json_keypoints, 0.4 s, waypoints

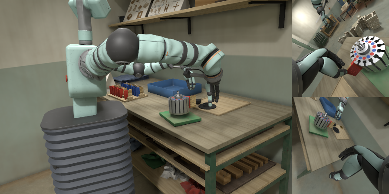R 440 -422 1024, 0 1 -100, 71 70 1, 52, tips 13 7 105, 17 72 105, 4 72 105. L 556 -22 982, 5 -7 -100, 5 100 -7, 11, tips 12 -27 105, 16 -50 106, 3 -50 106. Base. Camera -17 -1131 1286, 26 93 -27, 95 -29 -8
{"right": {"points": [439.8, -422.5, 1143.6, 414.0, -446.9, 1023.4, 465.5, -396.1, 1023.8], "thumb": [12.7, 7.0, 104.7], "index": [17.4, 72.2, 105.3], "middle": [3.8, 71.7, 105.2]}, "left": {"points": [550.1, -13.8, 1101.3, 556.5, -7.0, 980.7, 554.9, -37.7, 982.8], "thumb": [11.9, -26.6, 104.5], "index": [16.4, -50.3, 106.1], "middle": [3.4, -49.7, 105.8]}, "base": [0.0, 0.0, 0.000]}

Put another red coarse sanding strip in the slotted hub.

{"right": {"points": [439.5, -421.0, 1144.2, 413.5, -445.9, 1024.1, 465.3, -394.8, 1024.3], "thumb": [12.8, 6.7, 104.7], "index": [17.4, 72.5, 105.3]}, "left": {"points": [443.0, 131.9, 1098.6, 487.4, 146.2, 986.5, 488.5, 109.5, 988.3], "thumb": [13.0, -24.9, 104.5], "index": [17.4, -53.7, 105.1], "middle": [3.4, -54.2, 105.7]}, "base": [-0.1, 0.0, 0.000]}
